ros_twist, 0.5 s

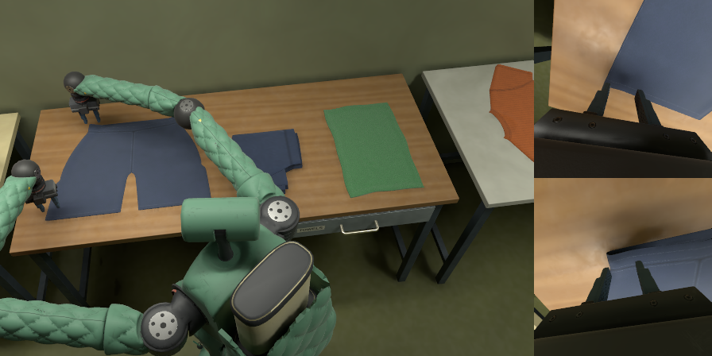R 1075 -160 192, 0 0 -100, -64 -77 0, 44. L 819 210 191, 0 0 -100, -50 -87 0, 44. Base. Camera -462 380 1656, 41 -44 -80, -74 -67 -2

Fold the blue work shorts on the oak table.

right_twist: {linear: {x: 0.000, y: 0.000, z: 0.000}, angular: {x: 0.00, y: 0.00, z: 0.00}}
right_gripper: {position: 0.044}
left_twist: {linear: {x: 0.002, y: -0.006, z: 0.000}, angular: {x: 0.00, y: 0.00, z: 0.00}}
left_gripper: {position: 0.044}
cmd_vel: {linear: {x: 0.000, y: 0.000}, angular: {z: 0.000}}
